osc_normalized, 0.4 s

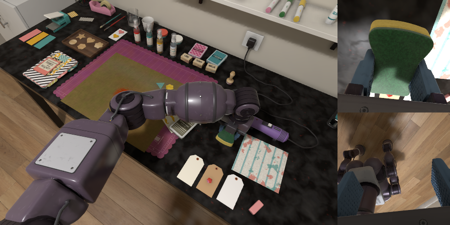R 530 -306 304, 0 0 -100, 0 -100 0, 94. L 783 485 81, 0 0 -100, 71 -70 0, 46. Camera 486 187 726, 12 54 -83, 98 -20 1

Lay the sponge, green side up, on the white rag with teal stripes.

[0.000, 0.001, 0.000, 0.000, 0.000, 0.000, -1.00, 0.415, -0.420, -0.036, 0.011, 0.004, -0.059, 0.08]
